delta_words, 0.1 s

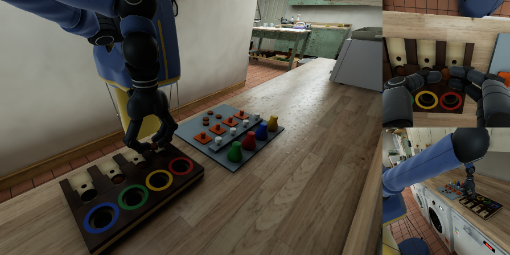R -109 340 428, 0 100 1, 72 -1 69, 14, tips 0 -21 159, 15 16 160, -15 16 160. Camera 1310, 0 54 84, 100 -1 0

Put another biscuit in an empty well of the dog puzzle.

R left 39 near 43 tipaway 0 close 14t500508496i500493497m500494497
